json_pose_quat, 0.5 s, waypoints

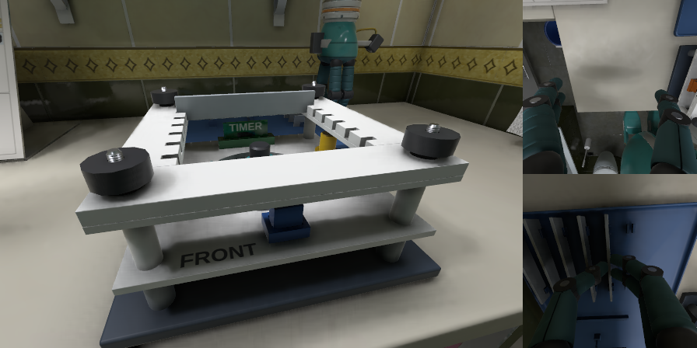R 623 -205 772, -1 0 -100, -100 -8 1, 1, tips 0 -10 146, 12 8 147, -12 8 147. L 382 269 904, 0 0 -100, 0 -100 0, 126, tips 0 75 145, 12 -74 147, -12 -74 147. Base. Head -8 29. Camera 180 -12 891, 86 -12 -49, -14 -99 0
{"right": {"position": [0.623, -0.205, 0.772], "rotation": [0.004, 0.736, -0.677, -0.001], "gripper": 0.001, "thumb": [0.000, -0.010, 0.146], "index": [0.012, 0.008, 0.147], "middle": [-0.012, 0.008, 0.147]}, "left": {"position": [0.382, 0.269, 0.904], "rotation": [0.002, 1.000, 0.001, 0.000], "gripper": 0.126, "thumb": [0.000, 0.075, 0.145], "index": [0.012, -0.074, 0.147], "middle": [-0.012, -0.074, 0.147]}, "base": [0.000, 0.000, 0.000], "head": [-0.138, 0.511]}

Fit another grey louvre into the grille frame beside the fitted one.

{"right": {"position": [0.622, -0.205, 0.785], "rotation": [0.004, 0.736, -0.677, 0.002], "gripper": 0.000, "thumb": [0.000, 0.002, 0.140], "index": [0.012, -0.001, 0.143], "middle": [-0.012, 0.001, 0.143]}}
